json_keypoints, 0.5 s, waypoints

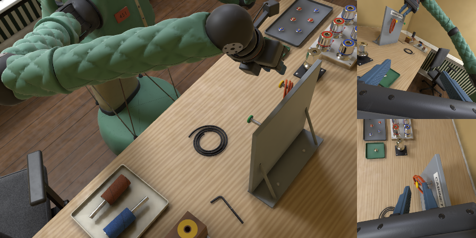R 868 -265 287, 27 51 -82, 96 -9 26, 26. L 622 185 198, 14 -98 -12, -97 -16 20, 110. Camera 1057 -813 878, -41 44 -80, 83 54 -13
{"right": {"points": [835.5, -326.0, 384.9, 846.1, -263.2, 280.7, 890.0, -267.5, 292.5]}, "left": {"points": [605.0, 302.9, 212.9, 559.3, 174.3, 211.3, 684.9, 195.7, 185.6]}}

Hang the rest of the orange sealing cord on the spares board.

{"right": {"points": [757.3, -319.7, 419.9, 727.1, -252.7, 304.9, 852.1, -264.8, 338.6]}, "left": {"points": [604.8, 302.8, 213.1, 559.1, 174.2, 211.4, 684.8, 195.6, 185.9]}}
